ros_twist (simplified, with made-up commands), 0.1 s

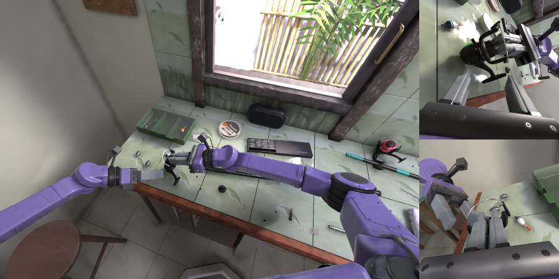R 527 63 79, 29 93 -23, 93 -33 -15, 9. L 481 125 62, 16 -90 -41, -53 -42 74, 60. Base. Head -9 50. Camera 126 -11 657, 63 -10 -77, -15 -99 0

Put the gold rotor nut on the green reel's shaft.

right_twist: {linear: {x: 0.000, y: 0.000, z: 0.000}, angular: {x: 0.00, y: 0.00, z: 0.00}}
right_gripper: {position: 0.008}
left_twist: {linear: {x: 0.071, y: 0.011, z: 0.021}, angular: {x: 0.03, y: -1.31, z: -1.03}}
left_gripper: {position: 0.082}
cmd_vel: {linear: {x: 0.000, y: 0.000}, angular: {z: 0.00}}
head: {pan: 0.00, tilt: 0.00}
